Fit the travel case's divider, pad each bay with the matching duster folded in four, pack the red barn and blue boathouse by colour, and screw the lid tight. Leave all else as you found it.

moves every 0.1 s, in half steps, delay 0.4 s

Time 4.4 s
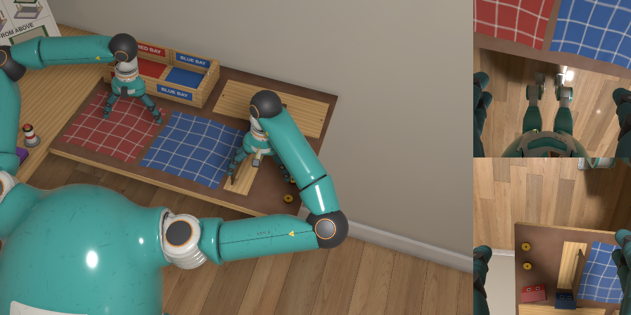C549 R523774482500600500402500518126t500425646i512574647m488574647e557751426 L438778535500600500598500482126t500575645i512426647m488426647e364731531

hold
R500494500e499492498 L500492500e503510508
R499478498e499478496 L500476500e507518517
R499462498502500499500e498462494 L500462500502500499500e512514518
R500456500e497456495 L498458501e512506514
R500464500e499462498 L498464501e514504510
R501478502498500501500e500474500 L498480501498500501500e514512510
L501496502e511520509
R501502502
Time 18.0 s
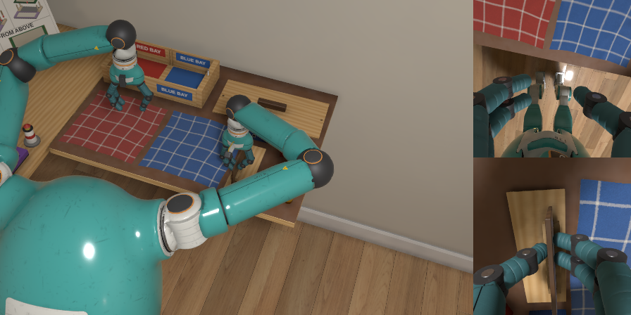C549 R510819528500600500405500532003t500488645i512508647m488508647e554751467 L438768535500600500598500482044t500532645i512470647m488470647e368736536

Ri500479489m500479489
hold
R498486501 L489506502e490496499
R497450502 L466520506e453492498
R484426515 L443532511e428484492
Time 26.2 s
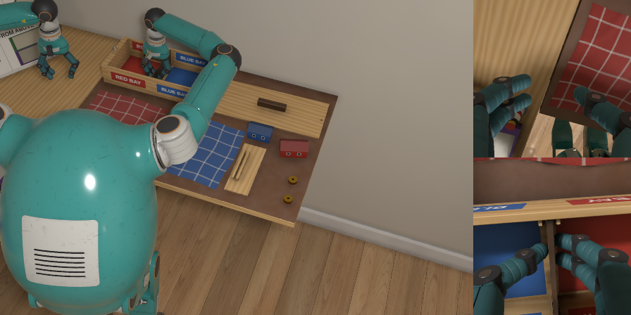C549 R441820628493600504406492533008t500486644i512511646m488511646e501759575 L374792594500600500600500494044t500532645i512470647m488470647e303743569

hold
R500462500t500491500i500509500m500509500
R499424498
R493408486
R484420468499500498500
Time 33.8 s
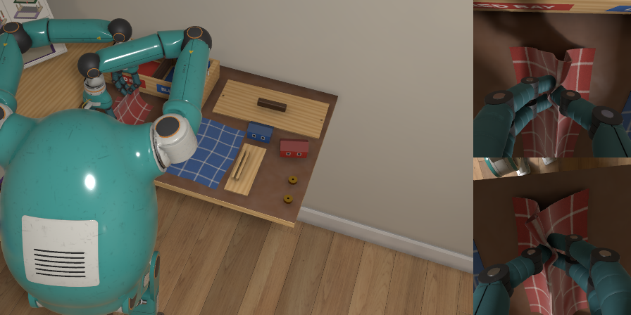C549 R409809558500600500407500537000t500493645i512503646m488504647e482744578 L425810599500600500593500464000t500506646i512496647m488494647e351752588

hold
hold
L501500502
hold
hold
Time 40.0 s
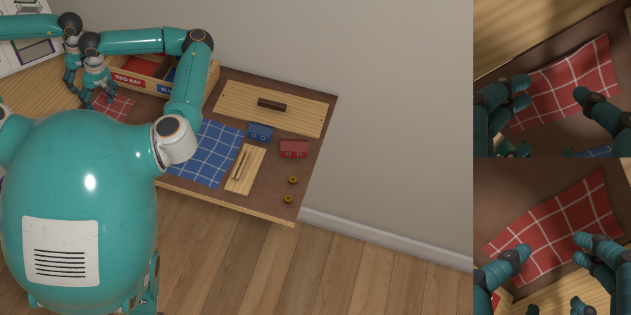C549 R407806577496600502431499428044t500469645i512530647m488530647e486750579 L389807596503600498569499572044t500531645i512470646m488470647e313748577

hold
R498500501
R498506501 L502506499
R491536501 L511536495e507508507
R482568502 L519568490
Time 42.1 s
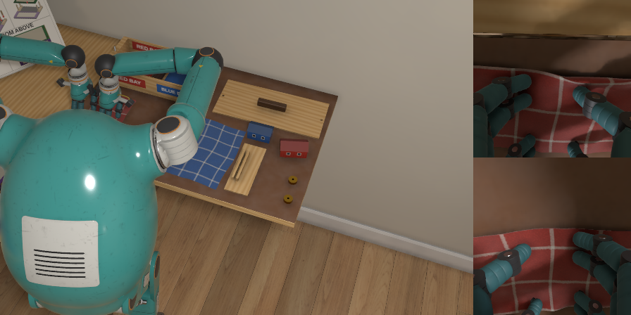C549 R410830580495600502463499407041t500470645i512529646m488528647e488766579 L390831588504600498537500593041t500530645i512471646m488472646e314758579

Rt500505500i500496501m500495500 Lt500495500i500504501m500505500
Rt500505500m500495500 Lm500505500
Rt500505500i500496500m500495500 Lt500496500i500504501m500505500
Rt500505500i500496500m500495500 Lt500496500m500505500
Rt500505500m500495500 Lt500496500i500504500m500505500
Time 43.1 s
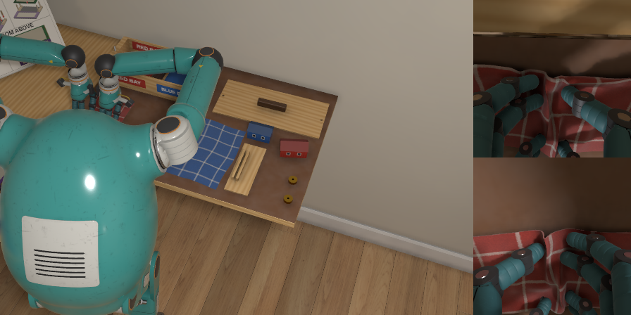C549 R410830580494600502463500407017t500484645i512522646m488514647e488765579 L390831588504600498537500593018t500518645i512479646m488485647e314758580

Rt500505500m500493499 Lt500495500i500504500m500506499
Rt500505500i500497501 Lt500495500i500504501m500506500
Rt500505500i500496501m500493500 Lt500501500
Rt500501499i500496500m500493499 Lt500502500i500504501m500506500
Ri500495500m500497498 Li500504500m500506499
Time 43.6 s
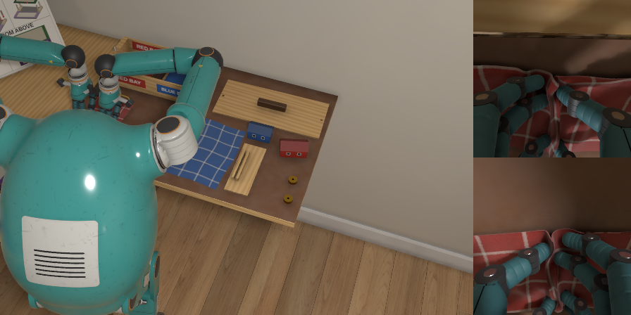C549 R410830580494600502463500407005t500491646i512518646m488507647e488765579 L390830588505600498537500593008t500513646i512485646m488491647e314758579

Rt500501499i500494500 Li500504500
Li500504500
Ri500498500
Rt500511495i500493497m500490496 Li500504500
Rt500522488i500485493m500482491
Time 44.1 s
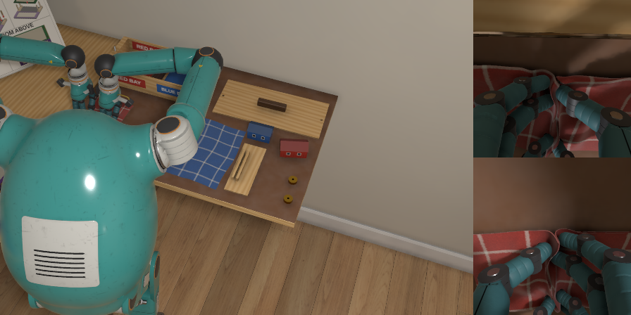C549 R410829580494600502463500407002t500491646i512514647m488505648e488765579 L390830588505600498537500593002t500513645i512491646m488497647e314758579

Rt500528482i500479490m500475487 Lt500499500i500499500m500502499
Ri500482491 Lt500489495i500507497m500510495
Lt500478489i500515493m500518491
Rm500476487 Lt500472483i500521489m500523486
Lt500473484i500519490
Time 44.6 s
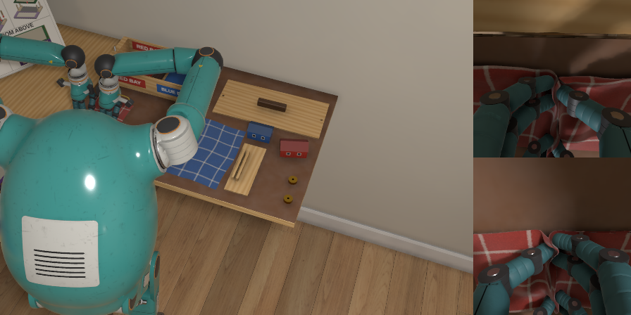C549 R410830580494600502463500407000t500493645i512507645m488506647e488765579 L390830588505600498537500593001t500513646i512494646m488497647e314758579

hold
L497504502
R503504501
hold
L497504502500500500500
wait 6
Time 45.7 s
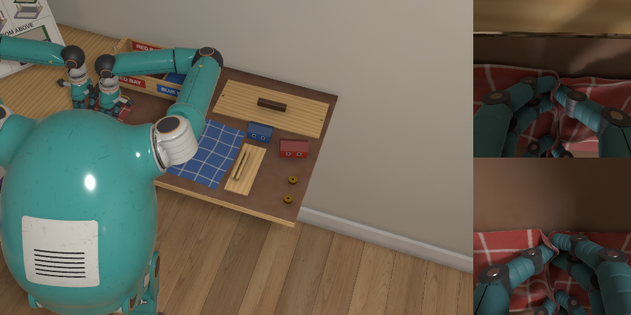C549 R410830580494600502463500407000t500493645i512507644m488505647e488765579 L391831588505600498537500593000t500511644i512496645m488498646e314759579

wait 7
R503502501
L497502502
R503500501 L497500502
hold
R503498501 L498498501
R503496501 L498496501
R501492502 L497492502
R500484500 L497484502
R502460499 L497460499
R502432499 L497432499
R502412499 L498412501e494450492
R502404499e499470498 L498404501e498446489
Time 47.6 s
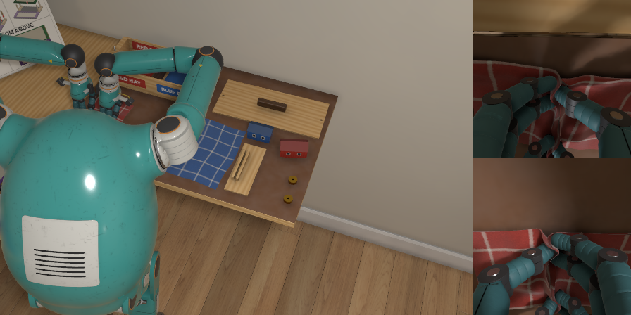C549 R410828580495600502463500407000t500494645i512507644m488505647e488764579 L390829588505600498537500593000t500511644i512497645m488498646e314758579

R502400503e498440494 L501400504e501448490
R506404513 L503400512
R516418532 L513414530
R528438553499498498500 L521434551498498501500
R537462571 L531458568
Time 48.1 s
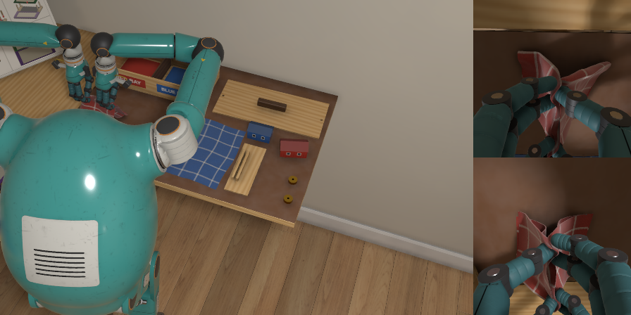C549 R410805581495600502463500407000t500494645i512507644m488505647e488753578 L391807589505600499537500593000t500511644i512497645m488498646e313746577

R540480579500496500500 L535476578500496500500
R541490581500496500500 L535486582500496500500
R542490582e508500497 L535488582500496500500
R542492582500498500500e505494497 L537490581500496500500
R539492577502496499500 L533490576503496501500
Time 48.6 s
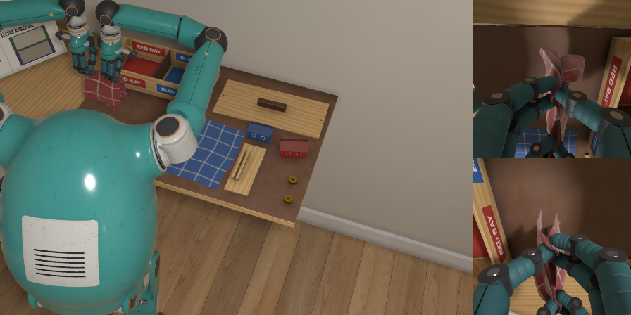C549 R417790595495600502465500406000t500493645i512507644m488505647e492746576 L397791603505600498536500593000t500511644i512497645m488498646e323741580

R526496550 L520494549
L505498518
R504502502
hold
hold
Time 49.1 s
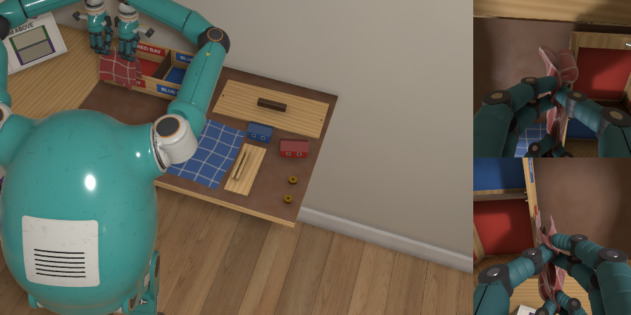C549 R426787614494600501468499405000t500493645i512507644m488505647e492745576 L406788621505600498533501594000t500511644i512497645m488498646e339742585

L497500502500498500500
hold
hold
hold
hold
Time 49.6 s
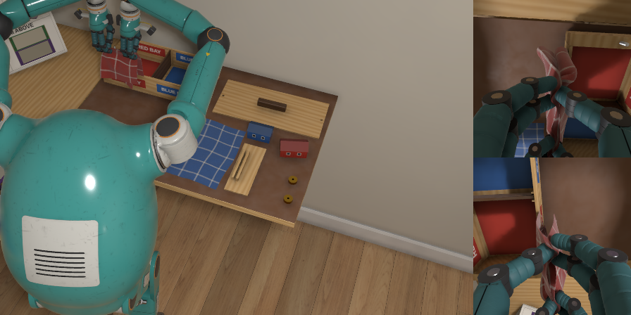C549 R426787615494600502468500405000t500493645i512507644m488505647e492745576 L406788621505600498533500594000t500511644i512497645m488498646e339742585

hold
hold
hold
hold
hold
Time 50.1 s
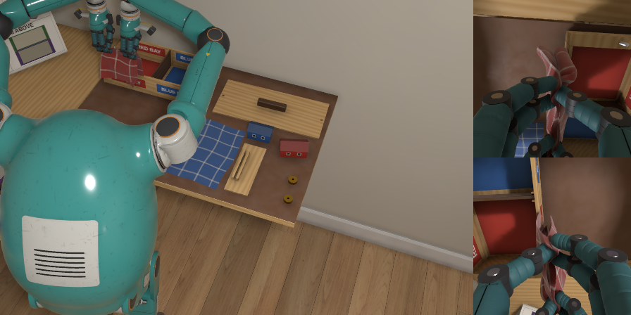C549 R426787615494600502468500405000t500493645i512507644m488505647e492745576 L406788621505600498533500595000t500511644i512497645m488498646e339742585

hold
hold
hold
hold
hold
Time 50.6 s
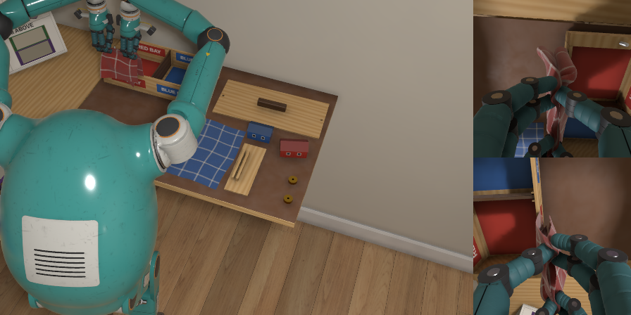C549 R426787615494600502468500405000t500493645i512507644m488505647e492745576 L406788621505600498533500595000t500511644i512497645m488498646e339742585

R510526519505502497500 L507526522506500498500
R521552539511502495500 L515550541512500497500
R526564547514500493500 L519562550514500496500
R526560550517500493500 L520558552516500495500
R525558553517502493500 L518554553517500493500e514522507
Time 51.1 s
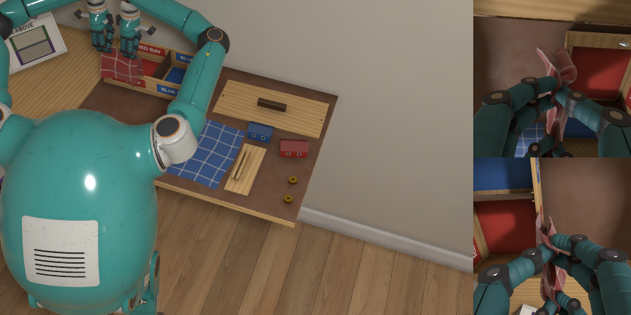C549 R427789616495600503467502405000t500494645i512507644m488505647e492746576 L407790623506600500533498595000t500511644i512497645m488498646e339742585

R525556556517502493500 L517552556518500495500
R525554556517500493500 L517552558518498495500
R525554556517500493500 L515554559517498493500
R524554554519500492500 L514550558519500492500
R521554551519500492500 L514552553518500495500
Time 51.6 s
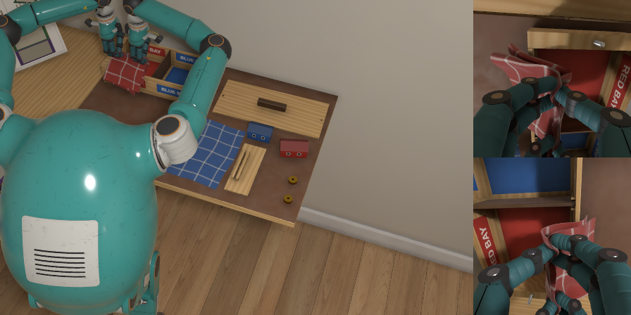C549 R432804630500599517467516407000t500493645i512507644m488505647e494753577 L413804637510599513533484593000t500511644i512497645m488498646e344749587

R520554544514502493500 L511552546516498495500
R517552537511502495500i500484492e494518502 L509552539512498497500
R513550527 L504548528
R511546517503500498500 L500542519
R507532507 L498530511502500499500
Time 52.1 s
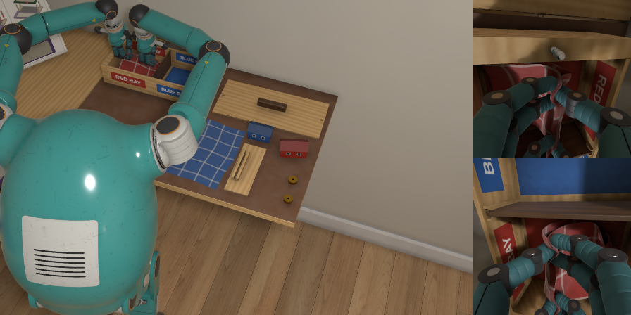C549 R437817644505595531469531410000t500493645i512507644m488505647e492760578 L418818650515595527532469590000t500511644i512497645m488498646e349758589

R507514503
R506504501
L494502502
Rt500526484 Lt500474485i500516491m500522487
Rt500517489i500491495m500485491 Lt500482490i500509495m500513492
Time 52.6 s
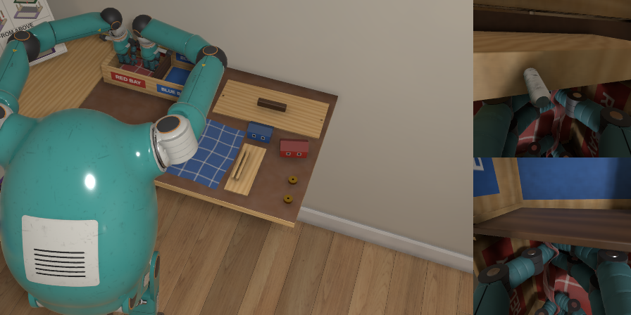C549 R438825648506594533469534411000t500493645i512507644m488505647e491764578 L420826655517594530532466589000t500511644i512497645m488498646e352763589

Rt500500497i500503500m500501497 Lt500497498i500494500m500496498
Rt500487501i500512502m500513500 Lt500509501i500484502m500484500
Rt500485502i500514503m500515501 Lt500511501i500483502m500482500
Rt500486502m500514501 Lt500512502i500487502m500485501
Rt500494501i500505501m500506501 Lt500505501m500493501
Rt500499500i500501500m500502500 Lt500501500m500499500
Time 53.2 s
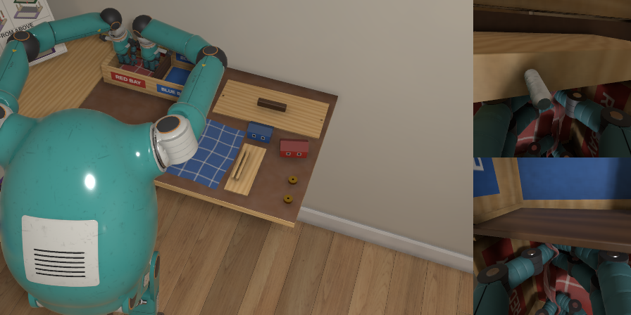C549 R439825648506594534469534411000t500492643i512508644m488507645e491764578 L419826655517594530532466589000t500510644i512494644m488495646e352763589

R499494498 L502494499i500497500
R497462495498500501500m500499500 L498462494498500501500i500497501
R495424489495500503500 L497426488494500502500
R493408483493500504500 L493406483492500503500i500501500
R497412473492500503500 L486410478492500503500
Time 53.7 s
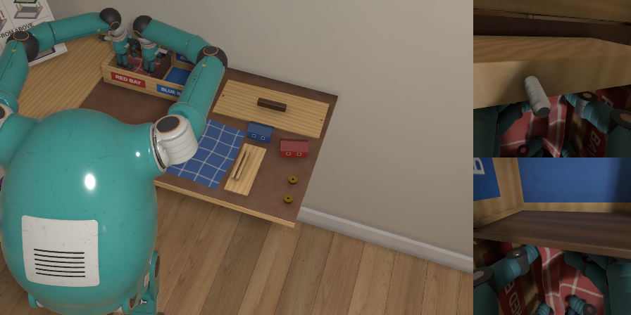C549 R439826648507594534469534411025t500478646i512520647m488521647e491764578 L419826655516594530531466589024t500522645i512480646m488480646e352763589

R505426456488500503500 L469424468489500505500
R509440437483500507500 L453440457483500507500
R513452425480500506500e537474483 L441454450480500506500
R515462425480500506500e538474482 L441462450480500506500
R511480452486500504500 L462478468486500504500
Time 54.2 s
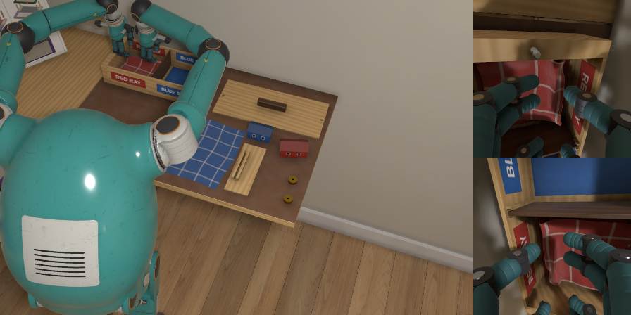C549 R438806643504596529468529410024t500479646i512520647m488520647e494754577 L416807650514596525532471590025t500521645i512479647m488480646e348751588

R503492483
L500500500
hold
R497502492498504501500t500496500i500504500m500504500 L502502496501506502500t500505500i500496500m500495500
R489506457497530502500t500490500i500510500m500510500 L523506480501530504500t500510500i500491500m500490500
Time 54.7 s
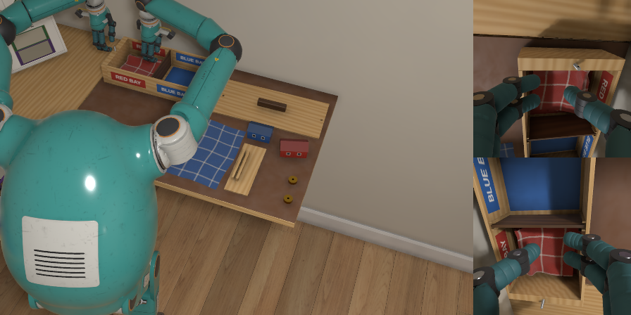C549 R441796626500599515467515407024t500479646i512520647m488520647e501749573 L404797639510599512532486594024t500521645i512479647m488480646e339747586

R480510419495556503500t500491500 L543510464499556506500i500491500e524498503
R474510399494570506500 L554510455498570508500
R474510395494572506500 L553510453498572508500
R475514397492572506500 L555514452498570508500
R473512398492572506500 L556512454498570508500
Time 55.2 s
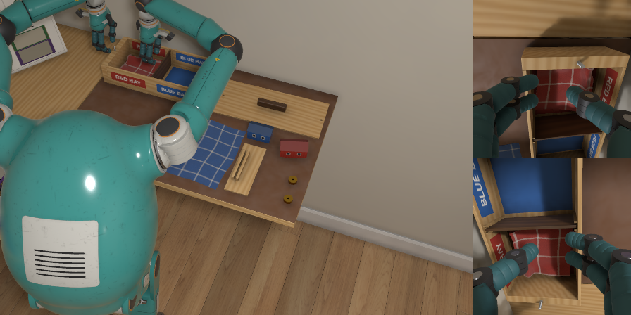C549 R440797620501599513454512412036t500472646i512526647m488525647e503749572 L407798637509599510546487588037t500528645i512474647m488474646e342747587

R473512398492572506500e499494498 L556510454498572508500
R473512398493572507500e494488499 L553510453497572507500
R473512398493572507500e497488499 L553510453497570507500
R475510404492568506500e494488502 L551510457498566508500
R484506439493544504500 L533508474499542506500
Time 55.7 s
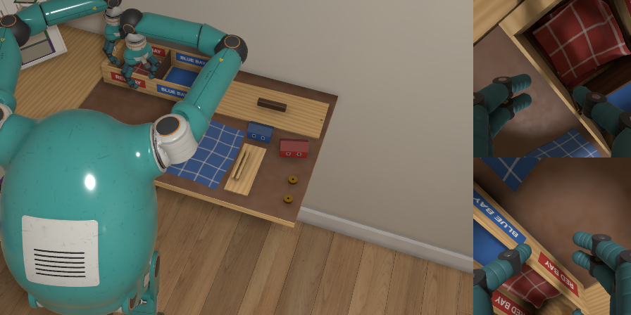C549 R433800592503600507409505459043t500469646i512530647m488530647e505747571 L421801624505600503591494540044t500531645i512470647m488470646e353749588

hold
R499500498 L500500500
hold
L500500500
hold
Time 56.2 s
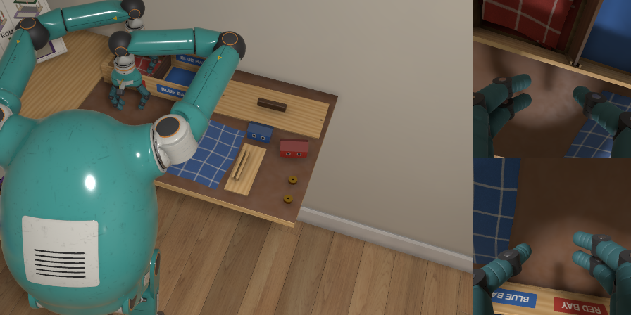C549 R428802570500600501400500510044t500469646i512530647m488530647e503745571 L433803614499600500599501489044t500531645i512470647m488470646e363750587

B498498496
B492492486
B484484471
B477477457
B472473448
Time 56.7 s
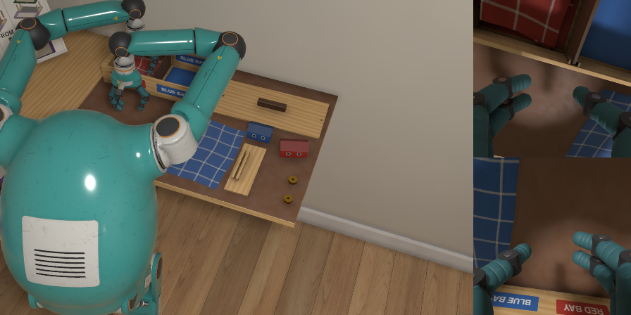C549 R429803570500600500401500510044t500469646i512530647m488530647e504745571 L433803614500600500599500489044t500531645i512470647m488470646e363750587

B470471444
B470472445
B474475451
R498500501 B480480462
B487487475
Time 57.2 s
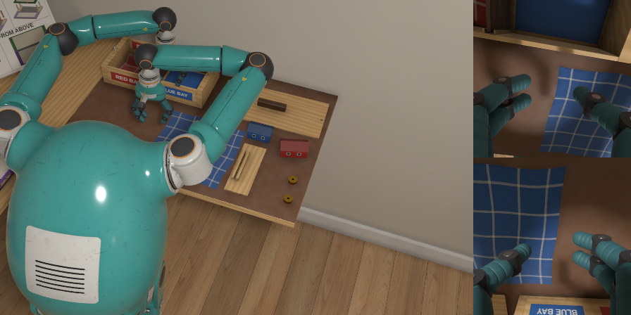C549 R453802552500600500403500526044t500469646i512530647m488530647e528745541 L465803595500600500597500474044t500531645i512470647m488470646e391750580

hold
hold
hold
hold
hold
